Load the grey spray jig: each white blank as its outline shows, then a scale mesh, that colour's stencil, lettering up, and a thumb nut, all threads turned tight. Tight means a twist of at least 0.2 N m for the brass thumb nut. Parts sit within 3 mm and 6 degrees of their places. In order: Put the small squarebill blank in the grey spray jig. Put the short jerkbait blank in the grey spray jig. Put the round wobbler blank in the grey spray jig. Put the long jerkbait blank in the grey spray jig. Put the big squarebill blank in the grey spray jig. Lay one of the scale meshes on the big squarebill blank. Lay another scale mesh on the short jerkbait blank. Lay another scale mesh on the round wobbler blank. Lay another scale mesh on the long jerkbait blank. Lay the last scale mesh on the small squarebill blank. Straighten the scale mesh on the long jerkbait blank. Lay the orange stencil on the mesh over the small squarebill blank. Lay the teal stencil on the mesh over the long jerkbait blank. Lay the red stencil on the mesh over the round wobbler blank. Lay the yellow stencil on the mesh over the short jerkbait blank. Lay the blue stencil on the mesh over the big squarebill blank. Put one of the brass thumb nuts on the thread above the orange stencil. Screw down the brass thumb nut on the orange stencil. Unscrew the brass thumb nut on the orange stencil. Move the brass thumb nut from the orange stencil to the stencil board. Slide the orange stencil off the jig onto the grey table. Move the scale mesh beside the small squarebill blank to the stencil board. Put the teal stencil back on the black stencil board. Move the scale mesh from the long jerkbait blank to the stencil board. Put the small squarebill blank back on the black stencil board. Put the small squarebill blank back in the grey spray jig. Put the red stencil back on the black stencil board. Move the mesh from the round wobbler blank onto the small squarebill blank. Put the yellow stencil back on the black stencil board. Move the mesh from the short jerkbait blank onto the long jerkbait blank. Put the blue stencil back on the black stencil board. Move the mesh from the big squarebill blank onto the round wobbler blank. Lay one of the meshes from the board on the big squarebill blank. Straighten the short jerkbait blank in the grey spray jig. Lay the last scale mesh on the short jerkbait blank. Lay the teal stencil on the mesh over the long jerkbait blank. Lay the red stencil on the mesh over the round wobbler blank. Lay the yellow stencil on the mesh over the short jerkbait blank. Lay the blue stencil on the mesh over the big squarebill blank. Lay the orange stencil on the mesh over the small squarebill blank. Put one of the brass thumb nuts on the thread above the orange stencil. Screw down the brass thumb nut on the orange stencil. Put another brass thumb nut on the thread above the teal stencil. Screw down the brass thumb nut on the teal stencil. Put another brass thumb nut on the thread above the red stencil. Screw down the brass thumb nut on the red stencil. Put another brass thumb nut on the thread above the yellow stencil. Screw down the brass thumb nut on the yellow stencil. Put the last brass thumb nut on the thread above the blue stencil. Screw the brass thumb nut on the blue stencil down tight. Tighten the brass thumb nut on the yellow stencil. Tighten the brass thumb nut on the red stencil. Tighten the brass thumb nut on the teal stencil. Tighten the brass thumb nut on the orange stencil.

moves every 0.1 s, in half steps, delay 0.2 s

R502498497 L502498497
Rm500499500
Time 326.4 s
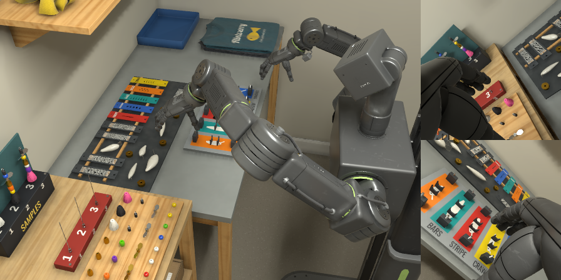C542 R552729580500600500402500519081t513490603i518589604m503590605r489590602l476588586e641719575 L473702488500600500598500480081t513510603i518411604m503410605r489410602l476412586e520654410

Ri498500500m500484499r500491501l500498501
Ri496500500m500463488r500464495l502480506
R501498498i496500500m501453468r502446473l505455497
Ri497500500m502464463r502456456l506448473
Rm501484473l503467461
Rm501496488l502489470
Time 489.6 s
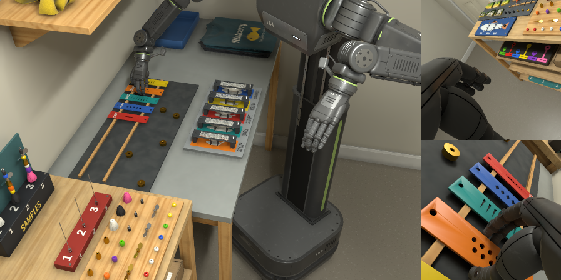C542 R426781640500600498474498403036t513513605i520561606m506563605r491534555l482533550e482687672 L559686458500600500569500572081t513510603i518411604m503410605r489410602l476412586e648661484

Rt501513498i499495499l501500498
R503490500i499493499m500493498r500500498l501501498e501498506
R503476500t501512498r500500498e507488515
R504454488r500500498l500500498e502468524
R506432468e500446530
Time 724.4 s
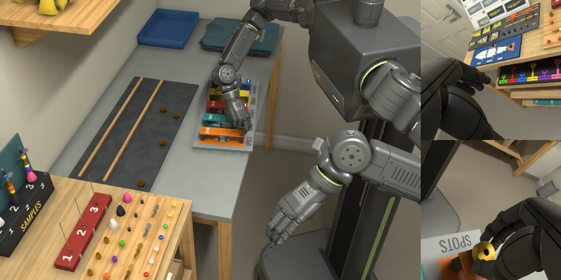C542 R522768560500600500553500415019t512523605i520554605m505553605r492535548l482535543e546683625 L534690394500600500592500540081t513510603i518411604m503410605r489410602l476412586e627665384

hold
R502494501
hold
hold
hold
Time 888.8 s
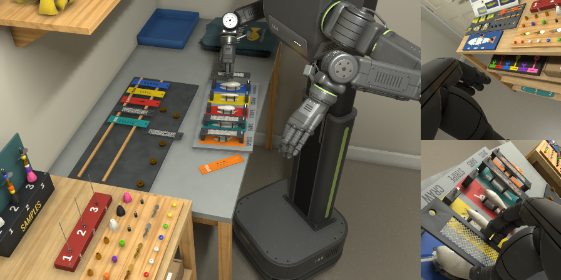C542 R514764639501600499486499401034t513515604i520561605m505562605r492535547l482535543e581698677 L547690456500600500578500563081t513510603i518411604m503410605r489410602l476412586e638665471

R455498375497500500500e445578467
R479498363e461574452
R504500366e474556458
R520504388e483534473
R525512419e490520480
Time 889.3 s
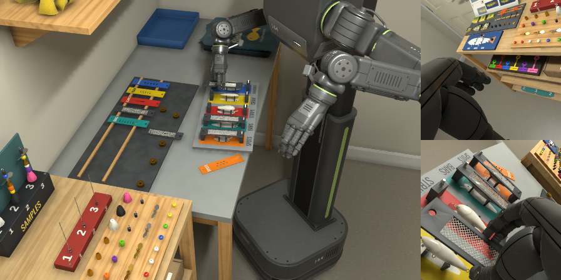C542 R506763616501600498486498401034t513515604i520561605m505562605r492535547l482535543e571713671 L546690456500600500578500563081t513510603i518411604m503410605r489410602l476412586e638665471

R519520454e499512484
R510526480
R504520495
hold
hold
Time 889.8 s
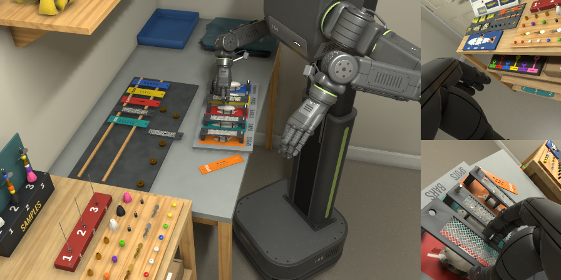C542 R510767602501600498486498401034t513515604i520561605m505562605r492535547l482535543e570716667 L547690456500600500578500563081t513510603i518411604m503410605r489410602l476412586e638665471

hold
R499504504
R501506506498500499500
R499510504
R500510503
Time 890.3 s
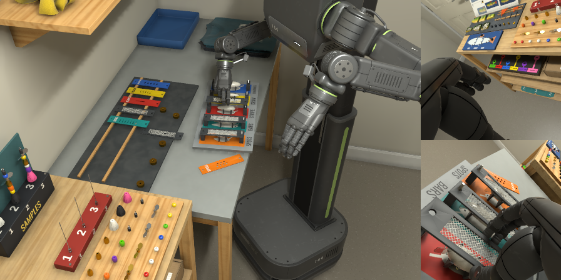C542 R510768602501600497486497401034t513515604i520561605m505562605r492535547l482535543e570716668 L547690456500600500578500563081t513510603i518411604m503410605r489410602l476412586e638665471

R499512502
R499514502
R499516502
R502516501
R502516501
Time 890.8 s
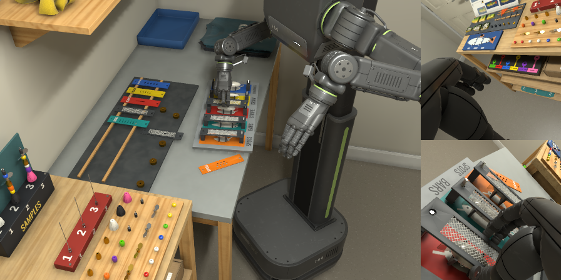C542 R510771602502600497486497401034t513515604i520561605m505562605r492535547l482535543e570716667 L547690456500600500578500563081t513510603i518411604m503410605r489410602l476412586e638665471

R500516503t500509499i500495499m500495499r500501500
Rt500503500i500498500m500498500
R499506502500500497500t500499500i500501500m500501500r500499500
Rt500499500i500501500m500501500r500499500
Rt500498500i500502500m500502500
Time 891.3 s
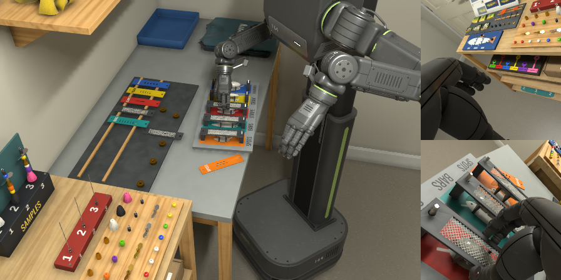C542 R510774602502600497486497401036t513514604i520562606m505562606r492536547l482535543e570716667 L547690456500600500578500563081t513510603i518411604m503410605r489410602l476412586e638665471

Rt500498500i500502500m500502500
Rt500494500i500506500m500506500r500500501l500499501
Rt500496500i500506500
Rr500499505l500498504
Rt500502500i500499500m500499500r500499507l501499507
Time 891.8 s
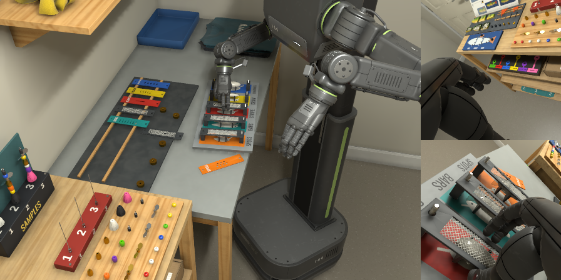C542 R510774602503600497486497401046t513509604i520568606m505568606r492535548l482534543e569716667 L547690456500600500578500563081t513510603i518411604m503410605r489410602l476412586e638665471

R500492503t500506500i500494500m500495500
R500480503t500506500i500490500
R500464507496498502500t500505500i500495500m500494500l500500501
R502452514488498503500t500504500i500495500m500494500e513476522
R510452534474496505500t500504500e526454539
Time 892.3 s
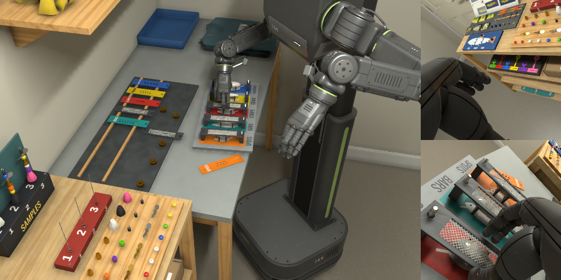C542 R510771602502600496486497401036t513515604i520561606m505564606r492534555l482533550e569716668 L547690456500600500578500563081t513510603i518411604m503410605r489410602l476412586e638665471

R518462560461496509500t500501500i500499500m500499500e538432550
R521478580452496512500t500504499i500497499m500497499l500500499e542426548
R520492591449496512500t500502500i500500499m500499500l500499500e539442528
R515508588453498513500t500503499i500498499m500498499l500500499e530468507
R512522575460498510500t500507499i499497500m500497499r500500498l500500499
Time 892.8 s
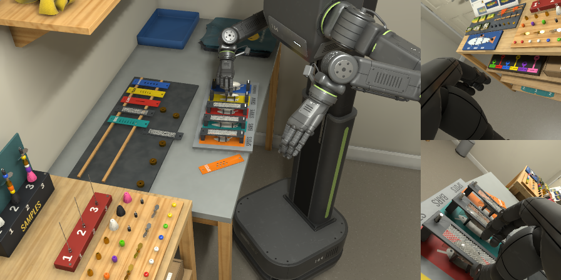C542 R513763613498595470491470405027t513519604i520558605m505558605r492534555l482533550e576704676 L547690456500600500578500563081t513510603i518411604m503410605r489410602l476412586e638665471

R508530550472500507500t500500501i500501501m500501500r500500501l500500501
R503532527t500498501r500500501l500500501
R503526510
hold
R502506501500500500500
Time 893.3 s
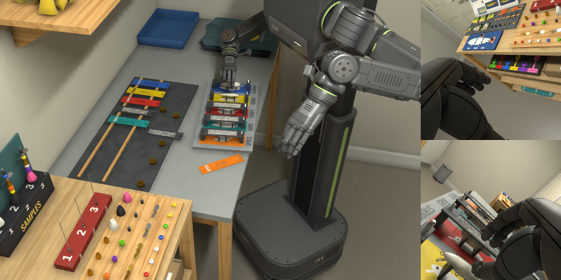C542 R515769623494587452493451413026t513520605i520559606m505559605r492534556l482533550e578704675 L547690456500600500578500563081t513510603i518411604m503410605r489410602l476412586e638665471

R499502502
hold
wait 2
Rt500496501i500505501m500496498
Rt500487501i498515501m499486488
Rt500480501i495523500m499480474
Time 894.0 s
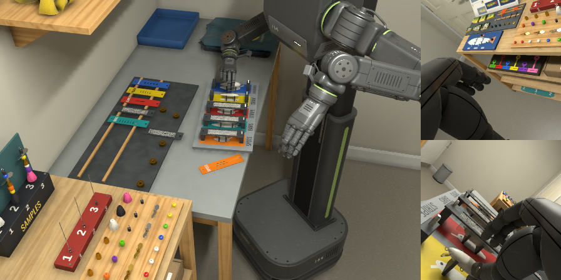C542 R515769623494587452493451413028t513519605i520560606m505558605r492534556l482533550e578705674 L547690456500600500578500563081t513510603i518411604m503410605r489410602l476412586e638665471

Rt500478499i495521499m500483465
Rt500484498i495513498m501491471
Rt500489497i497508497m501498487
Rm500499495
Ri499503499m500500497
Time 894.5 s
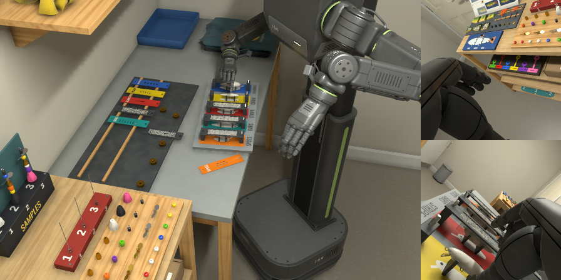C542 R515769623494587452493451413056t513493604i514586605m505537566r492534556l482533550e578705674 L547690456500600500578500563081t513510603i518411604m503410605r489410602l476412586e638665471

hold
hold
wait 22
Rt500508502i500497501
R499500502500498497500t500513501i500492501
Rt500516501i500489501
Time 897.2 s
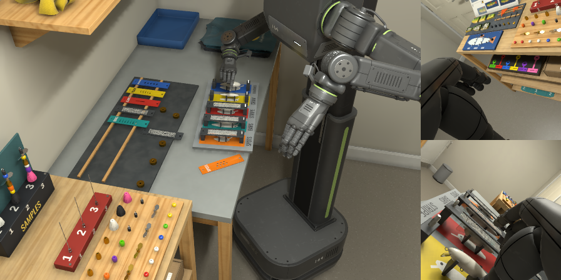C542 R515769623494587452493451413060t512490603i513589604m505537563r492534556l482533550e578705674 L547690456500600500578500563081t513510603i518411604m503410605r489410602l476412586e638665471

Rt500512500i500488500
R500500500500500500500t500511500i500488500
Rt500513500i500487500
Rt500512500i500487500
Rt500501500i500499500
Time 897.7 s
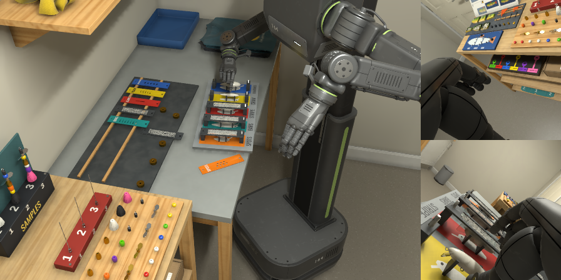C542 R515769623495587452493451413032t513509605i513571605m505537563r492534556l482533550e577705675 L547690456500600500578500563081t513510603i518411604m503410605r489410602l476412586e638665471

Rt500504499i500495499m500500498r500500498l500500498
Rt500501500i500496500m500500499r499500500l501500500
Rt500503500i500495500
Rt500500501i500499500m500500501r500500501l500500501
R498504499502502501500t500506499i500495499m500500499r500500499l500500499
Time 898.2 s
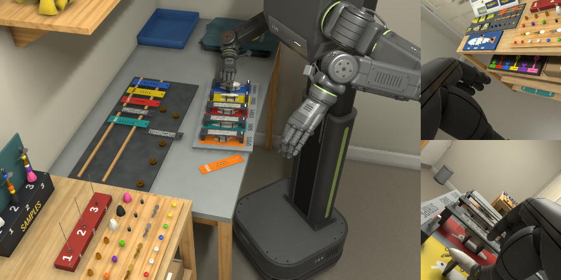C542 R515769623495587452493452413019t513518604i513561605m505537561r492534555l482533550e577705675 L547690456500600500578500563081t513510603i518411604m503410605r489410602l476412586e638665471

R498508499503504502500t500501500i500499500m500500501r501500500l500501500
R498514496t500506499i500494500m500500499r500500499l500500499
R500518497t500498500i500501500m500500501r500500501l500500501
R500522497i500501500
R500524497
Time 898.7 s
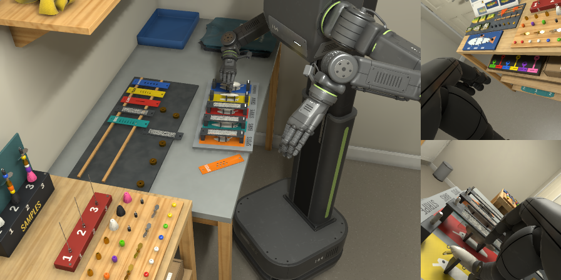C542 R515771622493588453492453412012t513522604i513557605m505536561r492534555l482533550e578706674 L547690456500600500578500563081t513510603i518411604m503410605r489410602l476412586e638665471

R500522497
R498516499
R498510499
R500506500
R500504500
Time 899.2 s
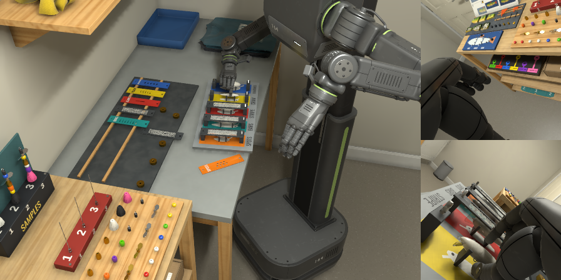C542 R514775622493588453492453412016t513519604i513559605m505536562r492534556l482533550e577708672 L547690456500600500578500563081t513510603i518411604m503410605r489410602l476412586e638665471

Rt500502500i500499500
R499500502501500498500t500505500i500496500
R499500502
R499500502500498497500t500504500
Rt500503500i500496500
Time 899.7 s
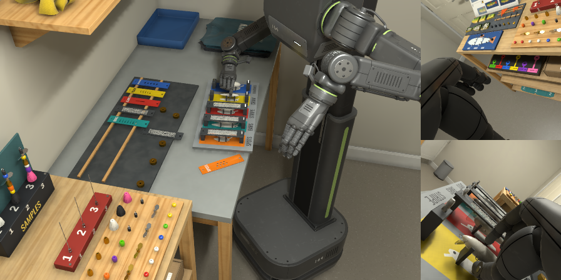C542 R514776622493588454492453412011t513523604i513556605m505536562r492534556l482533550e576708672 L547690456500600500578500563081t513510603i518411604m503410605r489410602l476412586e638665471

Rt500503500
R500500500500500500500t500498500i500496500
Rt500498500i500496500
Ri500496500
Ri500496500
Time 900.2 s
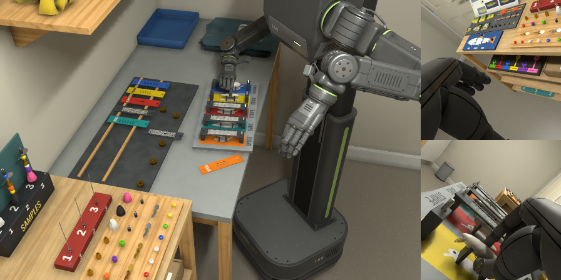C542 R514776622494588453492453412008t513523604i513551605m505536562r492534556l482533550e576708672 L547690456500600500578500563081t513510603i518411604m503410605r489410602l476412586e638665471

Rt500502500i500499500
Rt501507499i501495498m500500499r500500498l500500499
Rm500500497l501500498
R499498502t501510498i502491497r500500497
R499496502t501511497i502490496m500500497l501500498
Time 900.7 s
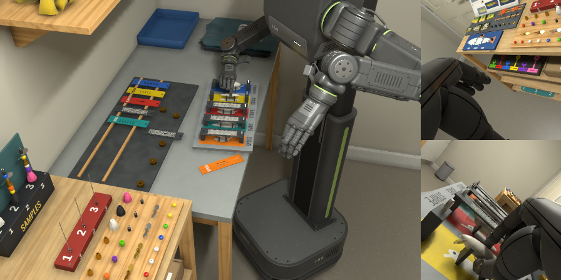C542 R514776622494588453492453412006t513524604i513549605m505537561r492534554l482533550e576708672 L547690456500600500578500563081t513510603i518411604m503410605r489410602l476412586e638665471

R499492502t501512497i502488496m500500497r500500498l500500498
R499486502r500500498l500500498
R500482500506500499500m500500497r500500498l500500498
R500480500517500497500r500500498
R498480499525500496500m500500498r500500498l500501498
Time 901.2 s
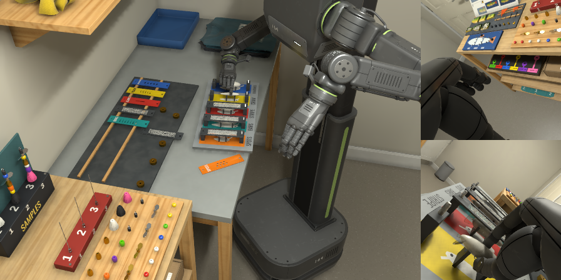C542 R514774622494589454492454412005t513525605i514549605m505537557r492533551l482533546e577707673 L547690456500600500578500563081t513510603i518411604m503410605r489410602l476412586e638665471

R498478496531498495500m500500498r500500498
R498480496532498496500
R498484496532498496500m500501498r500501498l500501498
R498488496532500496500
R498492496531500495500
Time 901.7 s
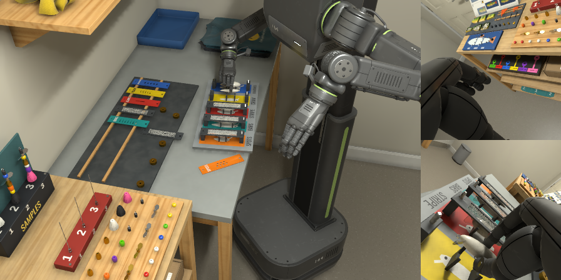C542 R514770622497597474492474404006t513525605i514549605m505537554r492534549l482534544e576701679 L547690456500600500578500563081t513510603i518411604m503410605r489410602l476412586e638665471

R498496496532500496500
R500498497532500496500t501512496i501489496r499501499
R498500499527500497500
hold
hold
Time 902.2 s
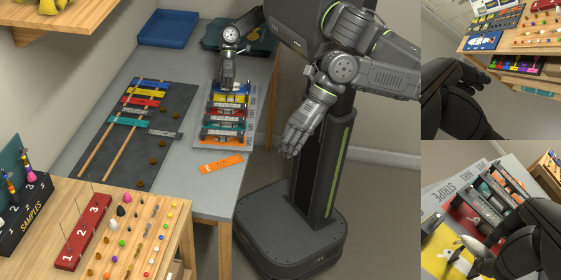C542 R514769621500600498492498400006t513525604i513549605m505538553r491535547l482535543e573701681 L547690456500600500578500563081t513510603i518411604m503410605r489410602l476412586e638665471

hold
R500500500501500498500
hold
hold
hold
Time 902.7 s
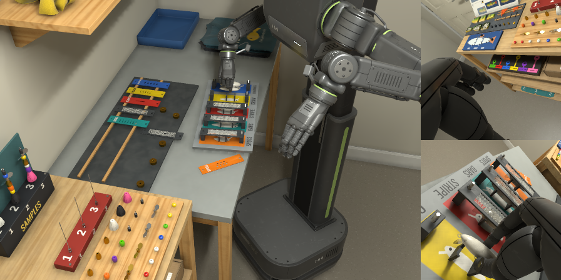C542 R514769621501600501492501400006t513525604i513549605m505538553r491535547l482535543e572701681 L547690456500600500578500563081t513510603i518411604m503410605r489410602l476412586e638665471

R499504502
R499510502497502500500
R499516502
R499520502
R499524502500502500500
R500524500
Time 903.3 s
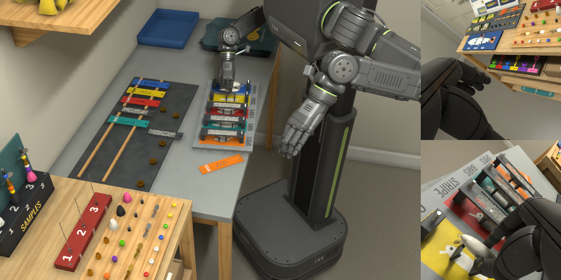C542 R514771621501600500491500400006t513525604i513549605m505538553r491535547l482535543e572702680 L547690456500600500578500563081t513510603i518411604m503410605r489410602l476412586e638665471

R500522500
R502516501
R500510503
Rt501509498i501492497r500501500
R499502502t500503499i500497499
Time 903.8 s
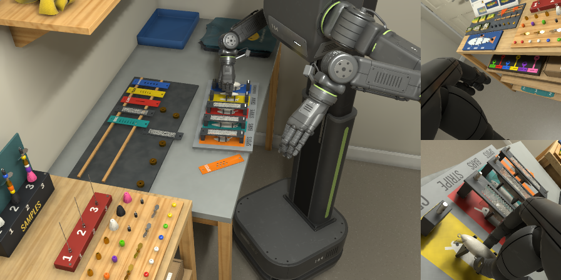C542 R514776621501600500490500400006t513525604i513549605m505538553r491535547l482535543e572704679 L547690456500600500578500563081t513510603i518411604m503410605r489410602l476412586e638665471

R499502502500500497500t500499500i500499500r500499500
Rt500498500i500501500r500499500
Rt500497500
Rt500497500i500501499
Rt500494500i500507499m500500501r500500501l500500501
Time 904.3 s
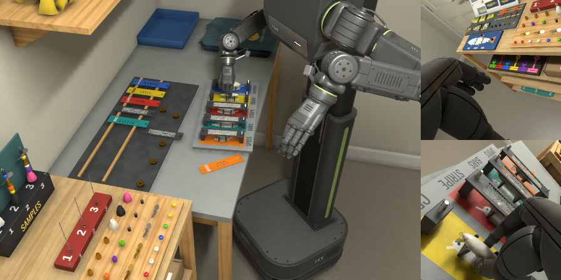C542 R514776621502600500490500400008t513524604i513551606m505538553r491535547l482535543e571704679 L547690456500600500578500563081t513510603i518411604m503410605r489410602l476412586e638665471

Rt500496500i499509499m500501503r500500503l501498502
Rt500498500i499507500m500500504r500501504l500498504
Rm500500505r500499505l500499503
R500492500t500495501i500506501m500500505r500499503
R500480500m500500503r500500502l501500501
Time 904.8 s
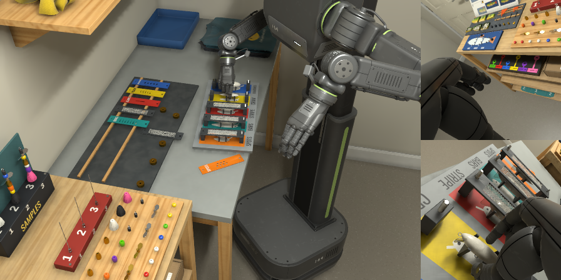C542 R514776621502600500490500400018t512519604i512560605m505538556r492535550l482533546e571704679 L547690456500600500578500563081t513510603i518411604m503410605r489410602l476412586e638665471

R501462506494500501500t500495500m500500502r500500502l501500501
R502444514486500502500m500499503l500500501
R505440534474500505500r500500502l500500501e533452516
R509448559462500507500l500500501e543450509
R511468580454500508500r500500501l500500501e544462498
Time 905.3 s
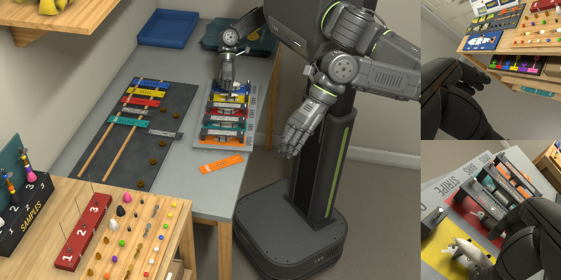C542 R514769622501600495490495401025t512514604i512565606m505537562r492534554l482533548e573699682 L547690456500600500578500563081t513510603i518411604m503410605r489410602l476412586e638665471

R510486594450500511500l500500501e533484489
R508508590453500510500l500500501
R506526576460502510500l501500501
R502536551472502507500
R501538528485500504500
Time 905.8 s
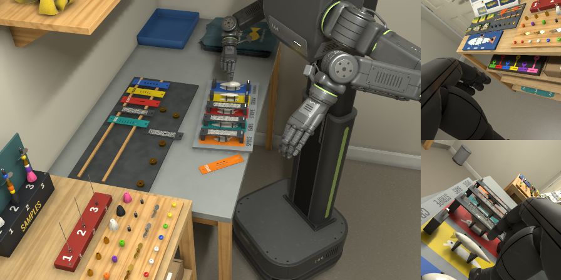C542 R516765638496593464492463407025t512513604i512565606m505537563r492534555l482533549e579696680 L547690456500600500578500563081t513510603i518411604m503410605r489410602l476412586e638665471

R500530510
hold
hold
hold
hold
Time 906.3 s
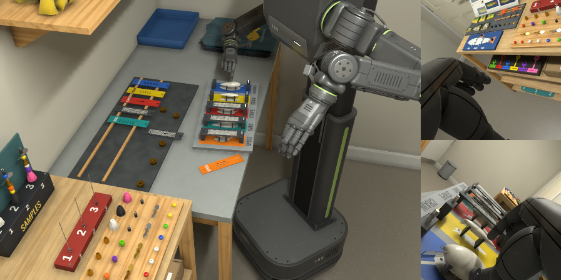C542 R516771643494589455493454411025t512513604i512565606m505537563r492534555l482533550e577700679 L547690456500600500578500563081t513510603i518411604m503410605r489410602l476412586e638665471

R500502500
R500504500503500500500
R501506498
R500506497504500498500
R500512497
R500518497
R500524497
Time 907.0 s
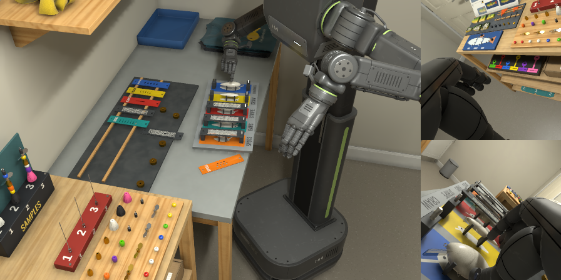C542 R517772642494590457493456410025t512513604i512565606m505537563r492534555l482533550e577700679 L547690456500600500578500563081t513510603i518411604m503410605r489410602l476412586e638665471

R500524497
R500520497
R498516499
R498512499
hold
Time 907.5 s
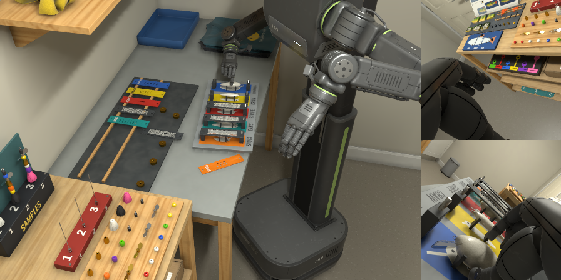C542 R517776641495590457493457410025t512513604i512565606m505537563r492534555l482533550e575703677 L547690456500600500578500563081t513510603i518411604m503410605r489410602l476412586e638665471

hold
Rt500503500i500496500
Rt500505500i500494500
R500502500501498498500i500494500
Rt500504500i500494500
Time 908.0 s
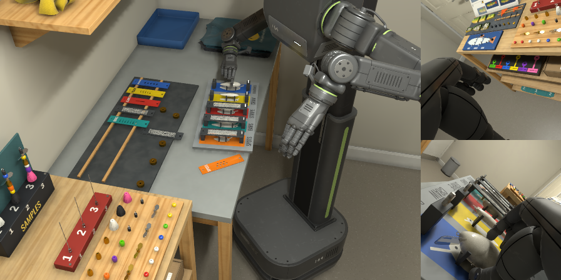C542 R516777641495590457493457410023t512515604i512563606m505537563r492534555l482533550e575704677 L547690456500600500578500563081t513510603i518411604m503410605r489410602l476412586e638665471

Rt500499500i500494500
Rt501500500i500497499
Rt501506499i501494498m500500499r500500499l500500499
Rt501509499i501493498m500500497r500500497l500500498
hold
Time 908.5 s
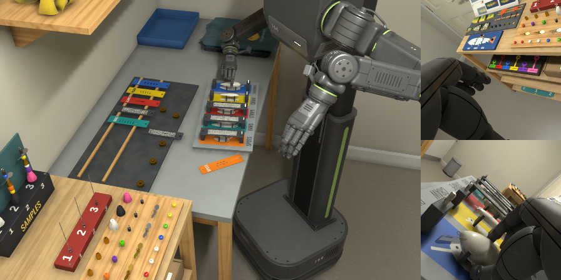C542 R516778641496590458493457410019t512516604i512558606m505537563r492534555l482533550e575704677 L547690456500600500578500563081t513510603i518411604m503410605r489410602l476412586e638665471

Ri501493499m500500497l501500498
Rm500500497r500500498l501500498
Rr500500498
hold
R499498502t500511498i501489497m500500497r500500498l500500498
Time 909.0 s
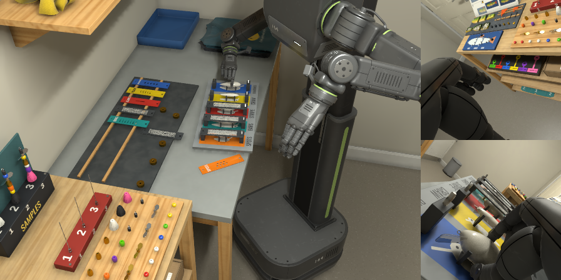C542 R516778641496590457493457410017t513518604i513558606m506537558r492534552l483533547e575704677 L547690456500600500578500563081t513510603i518411604m503410605r489410602l476412586e638665471

R499496502i501488497r500500498
R499490502t501513497i502486496r500500498
R500486500t501513497i502487497m500500498r500501498l500501499
R500480500506500499500l500501499
R498476499516500499500m500501498
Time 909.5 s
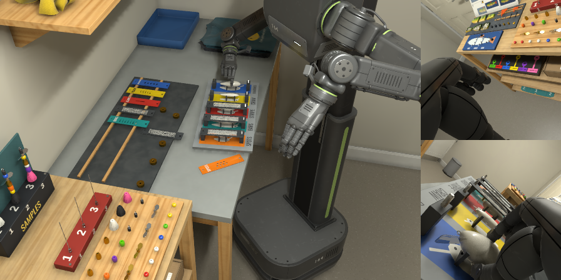C542 R516776641496590458493457410016t512518604i512557605m506537555r492534549l482533544e575703678 L547690456500600500578500563081t513510603i518411604m503410605r489410602l476412586e638665471

R498474499524498498500r500501499l500501499e511462523
R500474497530498497500e512462521
R498476496531498498500e516472509
R498480496531498498500e521486495
R498486496533498499500r499501499e519500487
